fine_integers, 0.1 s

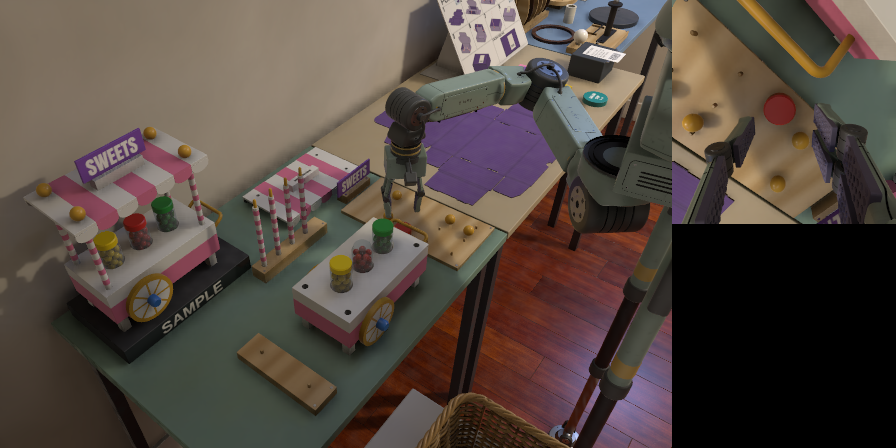R 626 12 94, 0 0 -100, 84 54 0, 54. Base. Camera 237 963 936, 38 -65 -66, -87 -49 -3
62586,1199,9402,-15028,-27572,-33,5399,0,0,0

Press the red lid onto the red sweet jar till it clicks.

62378,523,6602,-14542,-27832,78,5400,-17,11,0
